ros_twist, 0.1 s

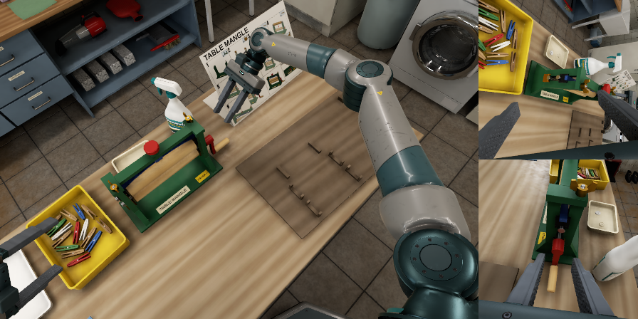R 602 -632 186, 34 62 -71, 88 -48 0, 44. L 797 -76 299, 1 -79 -62, 1 -62 79, 128. Base. Camera 313 -73 994, 20 -45 -87, -94 -34 -4

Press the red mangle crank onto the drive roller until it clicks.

right_twist: {linear: {x: -0.007, y: -0.008, z: 0.010}, angular: {x: 0.00, y: 0.00, z: 0.00}}
right_gripper: {position: 0.044}
left_twist: {linear: {x: 0.000, y: 0.000, z: 0.000}, angular: {x: 0.00, y: 0.00, z: 0.00}}
left_gripper: {position: 0.128}
cmd_vel: {linear: {x: 0.000, y: 0.000}, angular: {z: 0.00}}
